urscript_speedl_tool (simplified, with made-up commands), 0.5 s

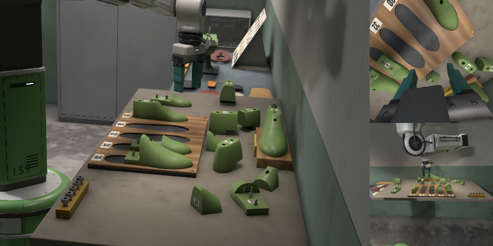R 29 410 1626, 0 100 0, 64 0 77, 69. Base. Camera 566, 2 31 95, 100 -5 0

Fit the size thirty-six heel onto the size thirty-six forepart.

speedl(in_tool([0.080, 0.217, 0.018, 0.00, -0.01, 0.52]), a=5)
rq_move(69)
set_base([0.000, 0.000, 0.000])
